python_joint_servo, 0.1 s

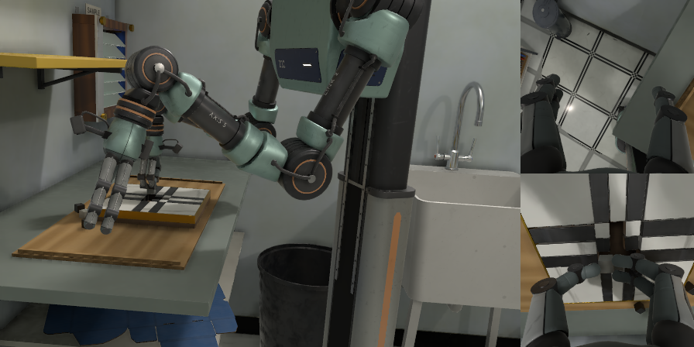R joints -3 18 114 19 -109 -59, 392 -305 64, 0 0 -100, 39 92 0, 14, tips 0 -17 130, 12 14 131, -12 14 131. L joints 16 -7 110 -17 -104 83, 546 243 175, 36 16 -92, 3 -99 -16, 126, tips 0 75 145, 12 -74 147, -12 -74 147. Torso joints 797. Base. Camera 562 973 410, -35 -91 -22, -94 34 6
right.servo_j([-0.054, 0.308, 1.989, 0.325, -1.910, -1.038])
right.gripper.move(0.014)
right.move_thumb(0.000, -0.017, 0.130)
right.move_index(0.012, 0.014, 0.131)
right.move_middle(-0.012, 0.014, 0.131)
left.servo_j([0.284, -0.129, 1.921, -0.295, -1.819, 1.455])
left.gripper.move(0.126)
left.move_thumb(0.000, 0.075, 0.145)
left.move_index(0.012, -0.074, 0.147)
left.move_middle(-0.012, -0.074, 0.147)
torso.move(0.797)
base.move(0.000, 0.000, 0.000)

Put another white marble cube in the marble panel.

right.servo_j([-0.057, 0.308, 1.986, 0.324, -1.905, -1.048])
right.gripper.move(0.000)
right.move_thumb(0.000, -0.010, 0.126)
right.move_index(0.012, 0.009, 0.129)
right.move_middle(-0.012, 0.008, 0.128)
